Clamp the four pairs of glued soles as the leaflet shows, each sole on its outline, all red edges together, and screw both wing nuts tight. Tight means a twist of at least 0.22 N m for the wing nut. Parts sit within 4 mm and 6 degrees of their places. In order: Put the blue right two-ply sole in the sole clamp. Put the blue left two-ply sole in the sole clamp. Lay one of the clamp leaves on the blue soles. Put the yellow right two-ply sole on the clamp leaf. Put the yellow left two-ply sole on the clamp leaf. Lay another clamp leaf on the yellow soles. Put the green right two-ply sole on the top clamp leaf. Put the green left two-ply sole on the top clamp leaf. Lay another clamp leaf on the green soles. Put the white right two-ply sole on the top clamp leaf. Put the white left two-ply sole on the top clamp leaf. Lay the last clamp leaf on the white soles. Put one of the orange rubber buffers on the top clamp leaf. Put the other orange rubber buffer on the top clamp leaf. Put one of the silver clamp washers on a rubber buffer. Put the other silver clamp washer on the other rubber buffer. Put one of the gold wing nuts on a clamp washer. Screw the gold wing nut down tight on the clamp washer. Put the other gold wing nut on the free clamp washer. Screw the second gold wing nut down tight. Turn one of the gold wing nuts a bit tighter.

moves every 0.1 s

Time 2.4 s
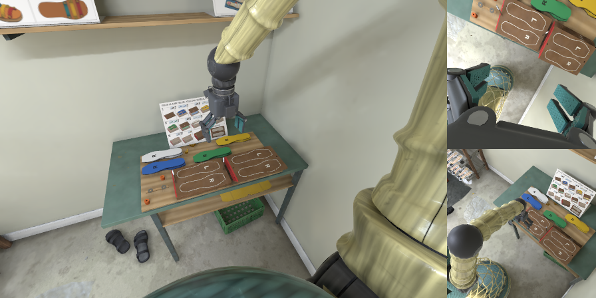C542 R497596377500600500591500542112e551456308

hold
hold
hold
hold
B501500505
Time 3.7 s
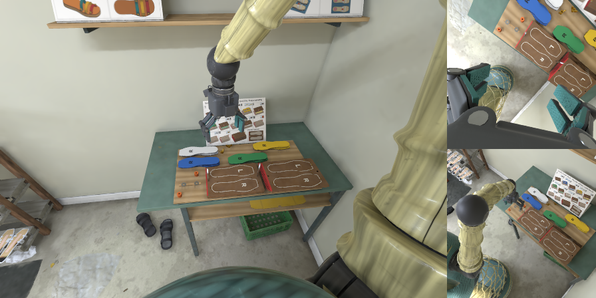C542 R497596377500600500591500542112e551456308

B522502575
B522502579
B522502579
B523502578
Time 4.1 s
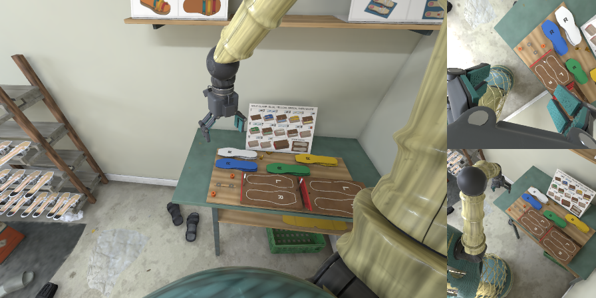C542 R497596377500600500591500542112e551456307

B523502577
B521502575
B520502572
B519501567
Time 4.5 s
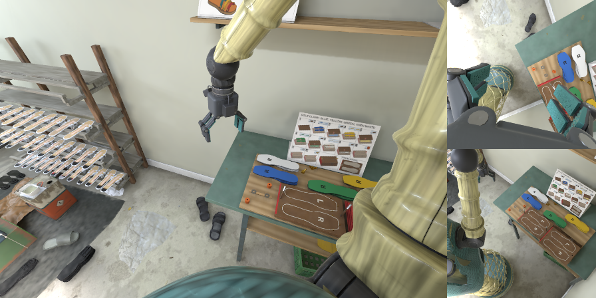C542 R497596377500600500591500542112e551456307

B518501560
B516501555
B513501547
B510501538
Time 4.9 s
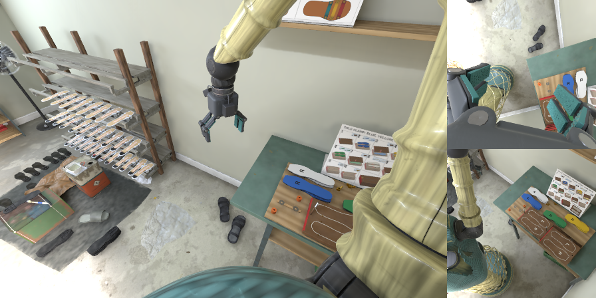C542 R497596377500600500591500542112e551456307

R501499498 B508501529
R502499498 B505501519
B502500508
R502499499 B501500499
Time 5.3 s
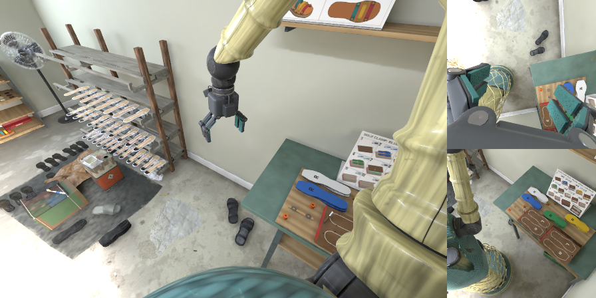C542 R497596377500600500591500542112e551456307

B500500491
B500500481
R500500500 B500500472
R501500500 B500500464
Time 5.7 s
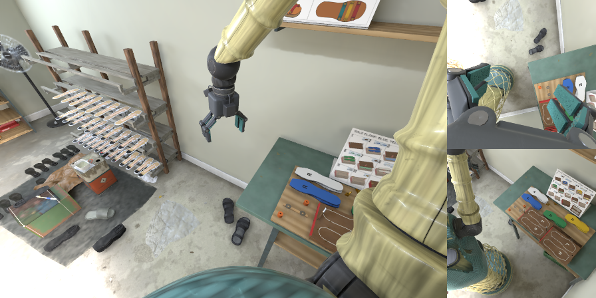C542 R498596377500600500591500542112e551456307

B500500457
B500500449
R501499500 B500500443
B500500437
